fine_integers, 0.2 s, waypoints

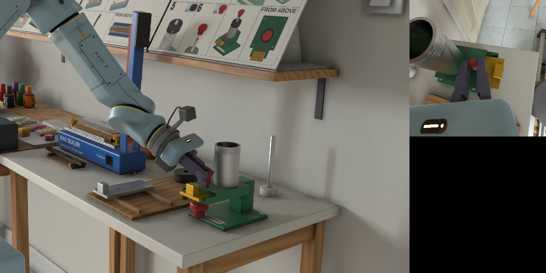R 579 -33 103, 31 -81 -50, -94 -35 0, 12. Base. Camera -140 -811 425, 66 72 -23, 74 -67 5
57902,-3257,10265,19081,-13172,11001,1218,0,0,0

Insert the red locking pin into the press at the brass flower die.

57897,-3256,9393,19081,-13167,11008,0,-1,15,0
